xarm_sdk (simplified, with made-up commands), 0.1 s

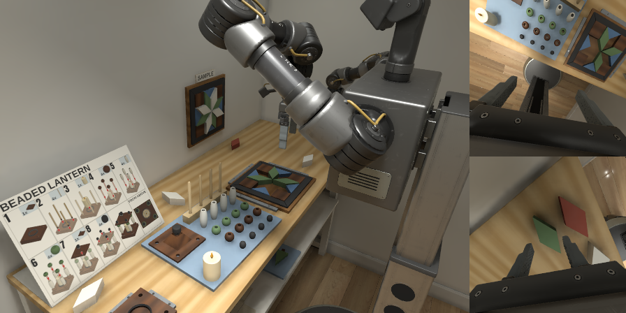R 389 -701 69, 0 0 -100, -93 37 0, 55. L 299 59 353, 0 0 -100, 18 -98 0, 110. Base. Camera -61 939 779, 47 -75 -47, -84 -54 3
right.set_servo_cartesian([388.9, -700.9, 68.8, 179.9, 0.1, -111.6])
right.set_gripper_position(422)
left.set_servo_cartesian([298.6, 59.0, 352.7, -179.8, -0.1, 10.3])
left.set_gripper_position(850)
base.move(0.0, 0.0, 0.0)

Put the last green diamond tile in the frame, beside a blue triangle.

right.set_servo_cartesian([389.2, -700.0, 59.9, 179.9, 0.1, -111.6])
left.set_servo_cartesian([298.7, 59.0, 352.7, -179.8, -0.1, 10.3])
